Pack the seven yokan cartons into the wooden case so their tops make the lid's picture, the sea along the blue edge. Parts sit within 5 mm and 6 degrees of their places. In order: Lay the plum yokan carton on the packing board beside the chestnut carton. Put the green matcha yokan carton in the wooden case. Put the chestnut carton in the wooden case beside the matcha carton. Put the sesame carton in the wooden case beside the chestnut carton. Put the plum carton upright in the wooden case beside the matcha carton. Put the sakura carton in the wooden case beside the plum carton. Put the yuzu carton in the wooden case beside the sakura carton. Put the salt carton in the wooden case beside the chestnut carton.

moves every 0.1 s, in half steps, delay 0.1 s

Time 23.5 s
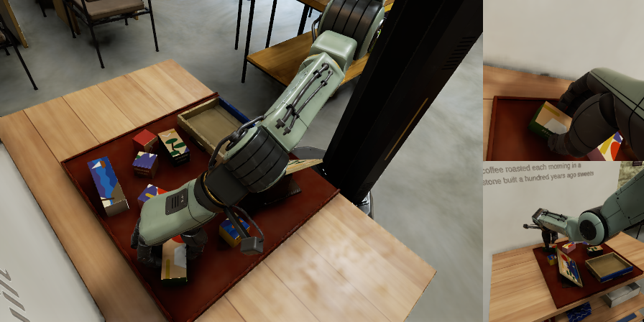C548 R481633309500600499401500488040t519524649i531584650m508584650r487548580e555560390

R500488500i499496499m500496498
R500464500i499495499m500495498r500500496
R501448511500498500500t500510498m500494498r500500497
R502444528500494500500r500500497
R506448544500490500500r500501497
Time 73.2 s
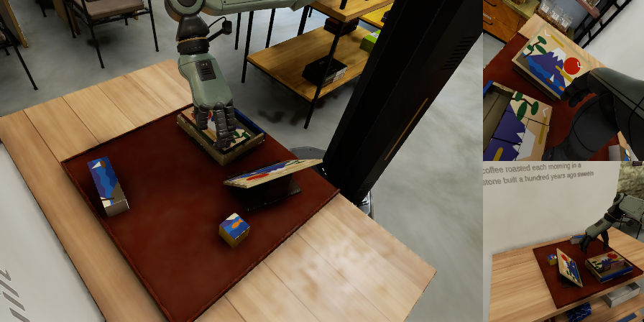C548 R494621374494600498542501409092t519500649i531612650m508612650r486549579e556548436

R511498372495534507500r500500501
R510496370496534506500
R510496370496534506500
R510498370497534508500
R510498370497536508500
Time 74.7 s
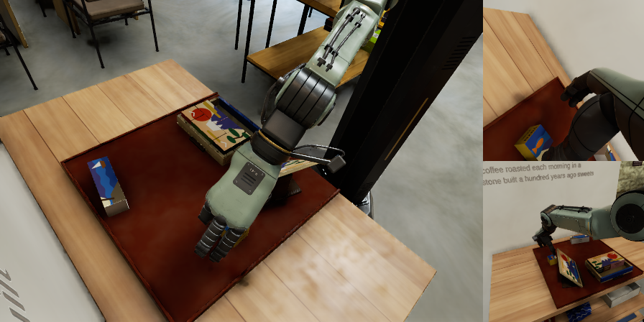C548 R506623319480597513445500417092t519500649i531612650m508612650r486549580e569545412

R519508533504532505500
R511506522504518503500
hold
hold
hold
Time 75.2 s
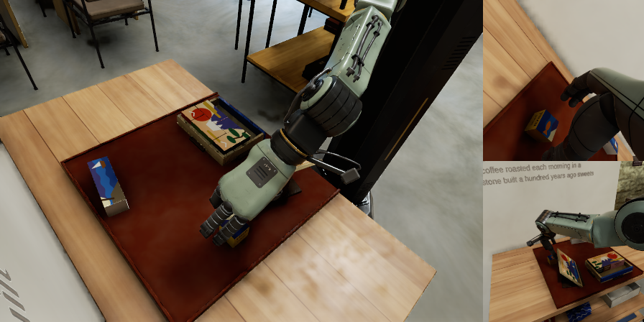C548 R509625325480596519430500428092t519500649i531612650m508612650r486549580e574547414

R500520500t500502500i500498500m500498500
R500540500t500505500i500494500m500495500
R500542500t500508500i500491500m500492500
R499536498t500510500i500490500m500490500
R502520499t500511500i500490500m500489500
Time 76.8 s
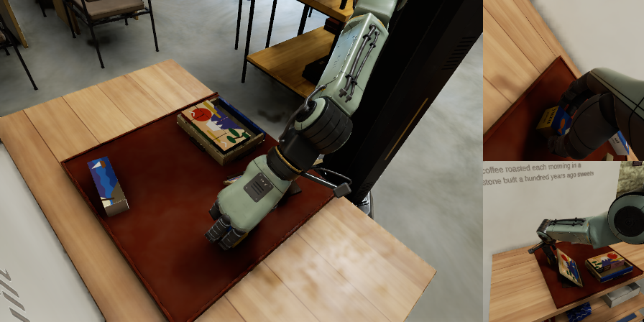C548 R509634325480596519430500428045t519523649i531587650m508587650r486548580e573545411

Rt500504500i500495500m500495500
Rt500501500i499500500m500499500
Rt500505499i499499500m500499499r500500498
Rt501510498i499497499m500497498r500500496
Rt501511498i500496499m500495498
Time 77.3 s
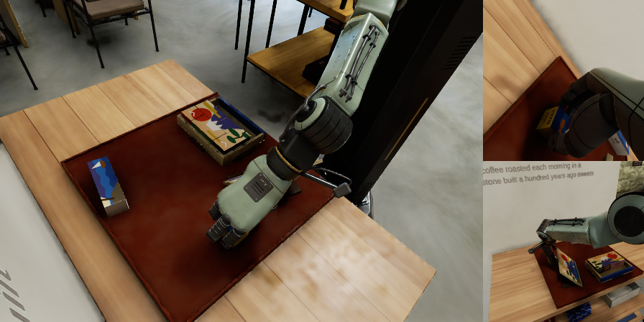C548 R509634325480596519430500428040t519525649i530584650m508584650r486548580e573545411

R497486499i500495499r500500496
R496464497500502500500t500510498i500494499m500494499r500500497
R479452488500506500500r500500497
R452454475500512500500r500501497
R430458474500514500500
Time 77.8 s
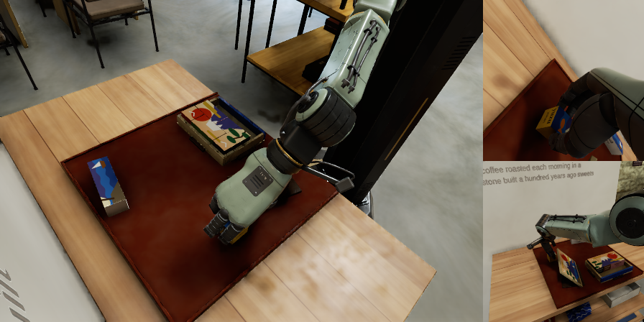C548 R505626323481596520428500431038t519526649i531584650m508583650r486548573e570543408

R419460484500510500500r500501497
R433468513500496500500
R461478548500480500500r500501497
R482486569500472500500
R495492576500468500500
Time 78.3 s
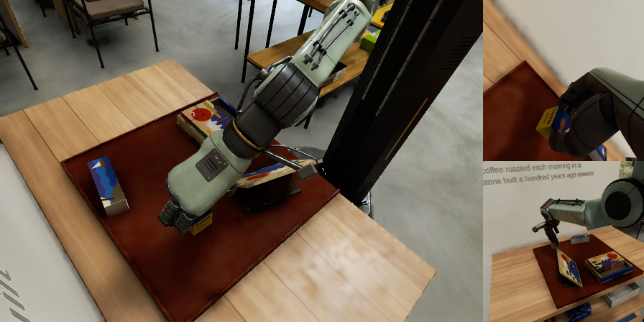C548 R490619325481596520429501430038t519526649i531584650m508583650r486550570e564542409

R502500577500466500500r500501499
R507504577500464500500
R507504579501464502500
R508504581500464500500
R508502581500464500500
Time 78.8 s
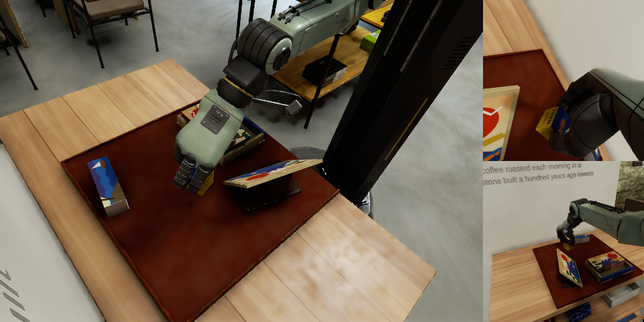C548 R490618348475596511459500409038t519526648i531583650m508583650r486551568e574553434

R506502580502464499500
R506504580502464499500
R506504580502464499500
R507506583502462499500
R506504590502460499500
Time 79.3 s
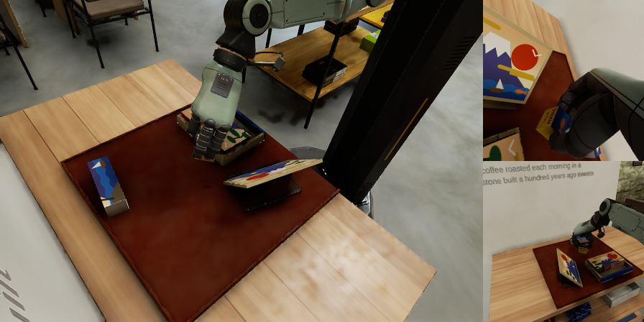C548 R492619368472596502490500401038t519526648i531583650m508583650r486551568e579555443

R508504594502458499500
R506504599502454499500
R508506612504450498500
R509506618504448498500
R507506619504446498500
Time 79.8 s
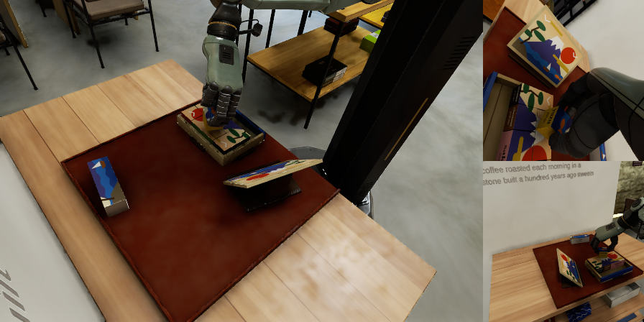C548 R495620398473596489537499407038t519526648i531583650m508583650r486551568e577555450

R507506610505450497500
R505504582505464496500
R503504552505476496500
R502502526
hold
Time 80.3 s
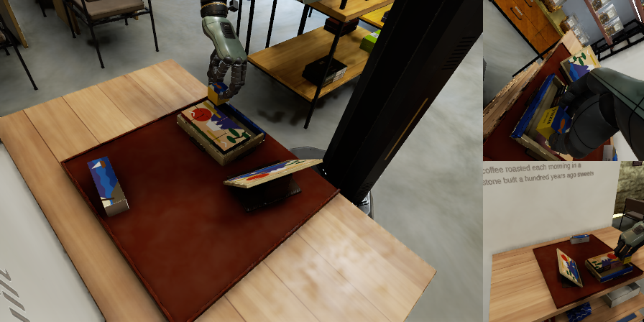C548 R497620420479596480567499426038t519526648i531583650m508583650r486551568e569553452

hold
R501508502500498500500
R499518503
R498520501
R498516496
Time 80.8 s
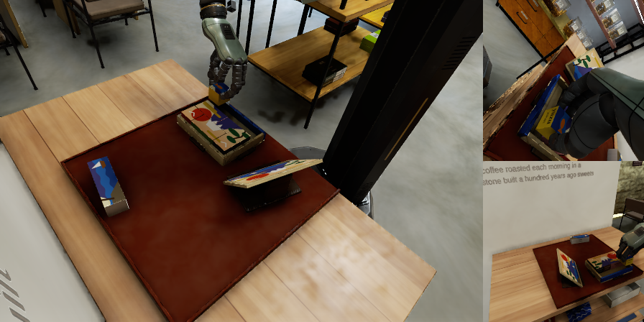C548 R497623421480596480568500427038t519526648i531583650m508583650r486551568e569553452

R500514496
R501516497
R501518502
R499518503
R499520503
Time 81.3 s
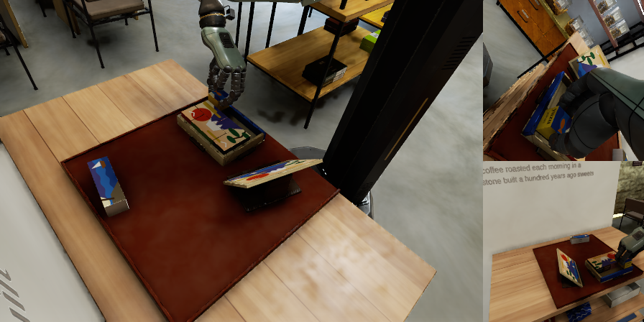C548 R497628420480596481568500427038t519526648i531583650m508583650r486551568e568553452

R500520504
R499512503t502511498m500494498
R501502502500500500500
hold
hold
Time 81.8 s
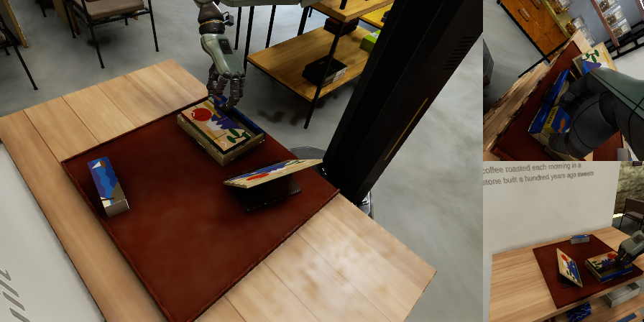C548 R496631421480596480568499427038t519526648i531584650m508583650r486551568e566553452

R500502500t501508499i500496499m500496498
Rt500503500i500499500m500498500
Rt500499500i500501500m500500501
R500494500m500501500
R497478499500502500500t500499500i500501500
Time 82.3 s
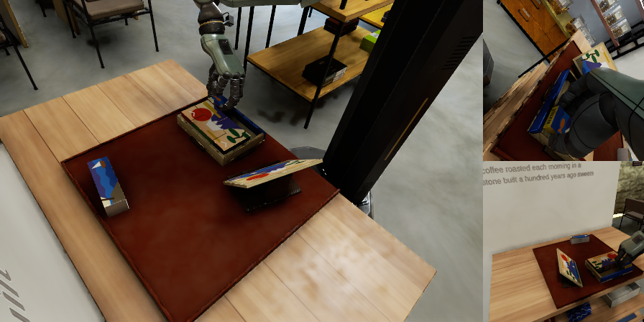C548 R496632421480596480568499427040t519525649i531585650m508584651r486551568e566552452

R494464492500506500500i500501500m500501499
R483466475501516497500t500497500i500503500m500503500
R469476455502530495500t500497500i500505500m500506500r500498504
R450486433504544494500t500498500r500497507
R438496419505554493500r500497508
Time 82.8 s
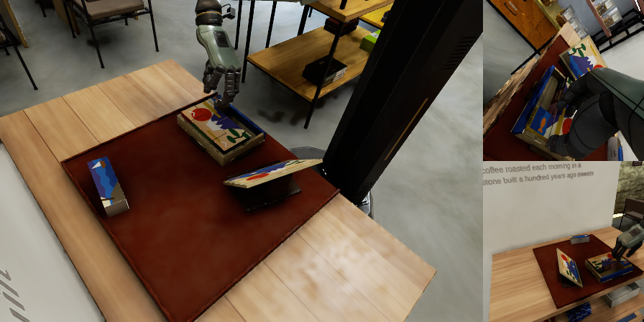C548 R492624415479597484557499418046t519523649i531588650m508588650r486551569e567553451

R437498417504556494500r500499507
R445498424502550495500r500500505
R459500444500538496500
R473500462497526499500
R487498482498514501500
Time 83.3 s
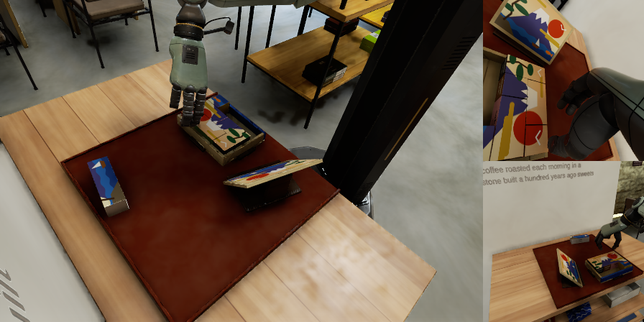C548 R477624395483598498512500401049t519522649i531590650m508591650r486548579e560550445

R496498495
hold
hold
hold
hold
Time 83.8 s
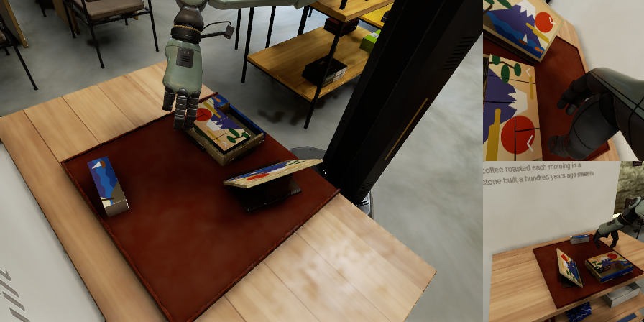C548 R475624393482598498508500400049t519522649i531590650m508591650r486548579e560550444

hold
Re500512500
Re503520501
R500498500e503524501
Re503524501
Re503528501
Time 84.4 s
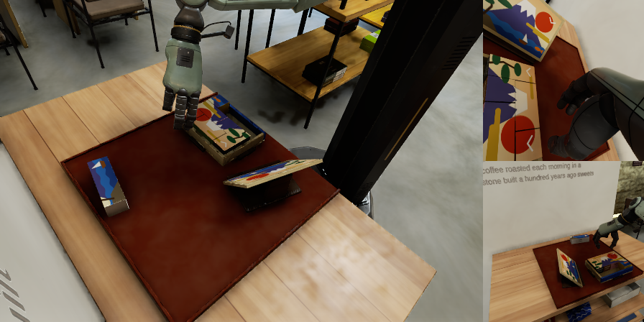C548 R475624393482598498508500400049t519522649i531590650m508591650r486548579e561554445

Re501532502
Re501534502
Re500536500
Re500538500
Re498540501
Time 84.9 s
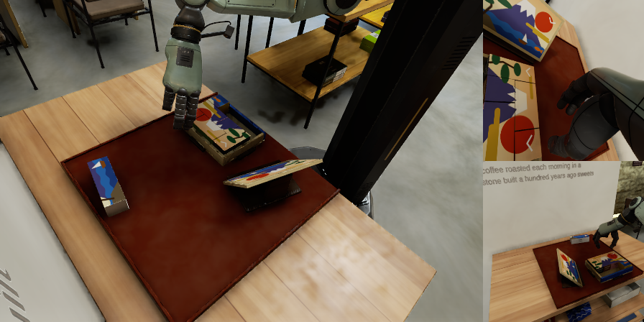C548 R475624393482598498509500400049t519522649i531590650m508591650r486548579e562563445

Re497540499
Re496540500
Re496538500
Re495538498
Re493538499
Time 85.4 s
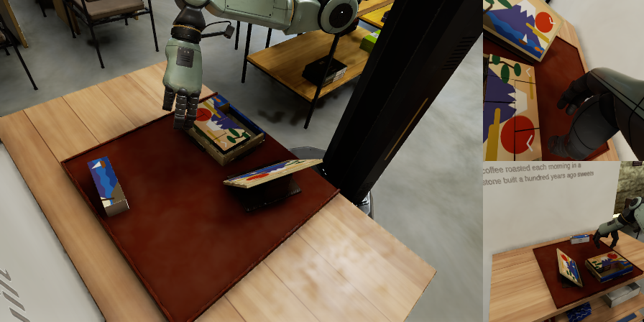C548 R475624393482598498508500400049t519522649i531590650m508591650r486548579e561574445

Re493538499
Re490536498
Re490536498
Re490536498
Re488536499
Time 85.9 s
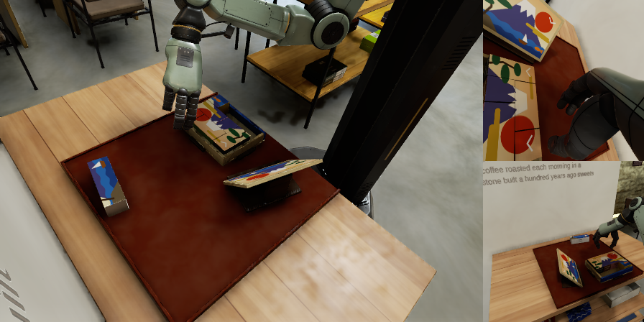C548 R475624393482598498509500400049t519522649i531590650m508591650r486548579e559587444

Re488536497
Re488536497
Re488536497
Re488532497
Re488526497
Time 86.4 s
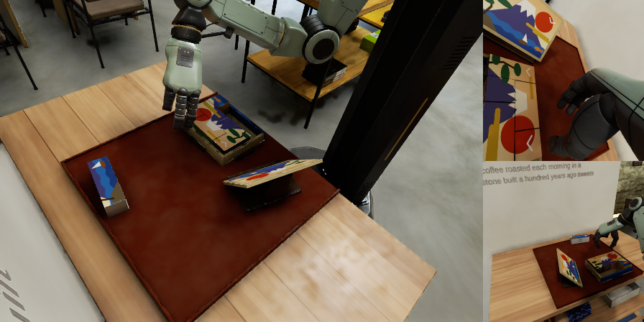C548 R476624394482598498508500400049t519522649i531590650m508591650r486548579e557595444

R500502500e490520498
Re493516499
Re493512499
hold
Re496506500
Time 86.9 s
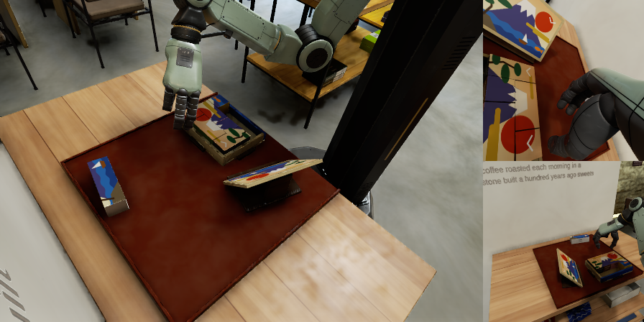C548 R476624394482598498508500400049t519522649i531590650m508591650r486548579e555601443

hold
hold
hold
R496502497499502498500
R487502482499512498500
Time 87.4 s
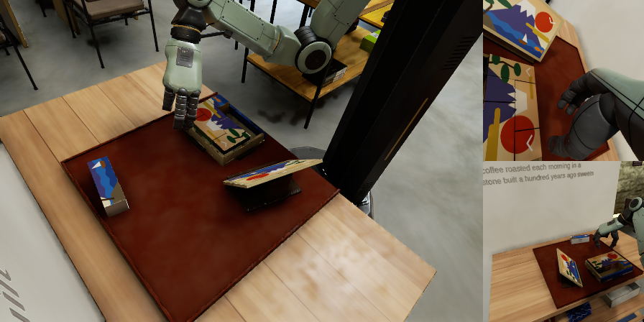C548 R475624393482598498508500400049t519522649i531590650m508591650r486548579e554602443

R471500463500524496500
R456500442501540493500
R442500424499552494500
R434500414498558492500
R430500412496562493500
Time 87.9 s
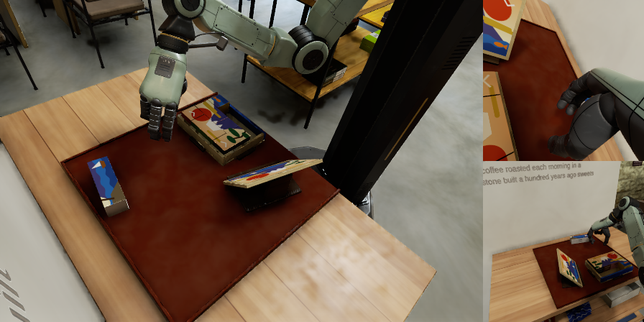C548 R466624381488599502479500402049t519522649i531590650m508591650r486548579e549599437

R429498410495564494500
R431498409493562495500
R434498416494558496500
R442500426494552496500
R457500443493540499500
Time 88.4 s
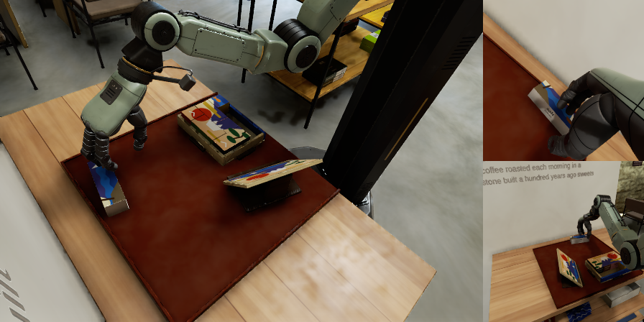C548 R447624357499600503429501430049t519522649i531590650m508591650r486548579e538588421

R473502464496526502500
R488502484498514501500
hold
hold
R500502500499500503500
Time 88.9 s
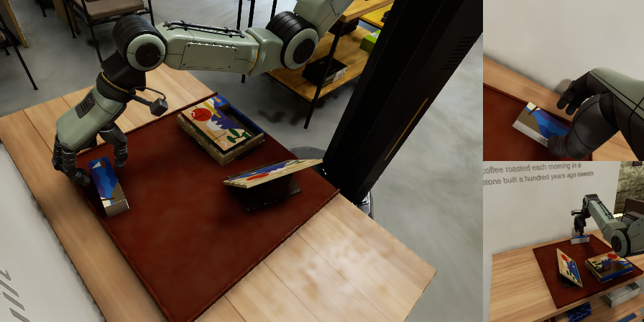C548 R440624348501600500415501447049t519522649i531590650m508591650r486548579e534582414

hold
R500500500
R498502501
R498518501
R500536500
